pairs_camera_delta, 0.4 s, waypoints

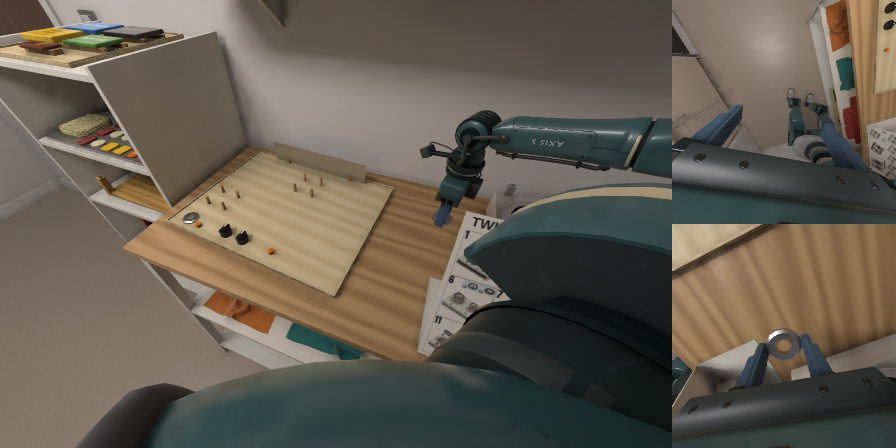R 257 -23 622, -1 70 72, 56 -59 58, 46. L -413 51 51, 0 70 72, 83 -40 39, 110. Base. Head -34 46. Camera 566, 0 -70 -72

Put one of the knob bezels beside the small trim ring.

R: position x=+100 y=+23 z=-21 rotation rx=-0.3 ry=+1.5 rz=+1.6 grip=-10 | L: position x=+0 y=+0 z=+0 | base forward=+0 left=+0 turn_left=+0.0
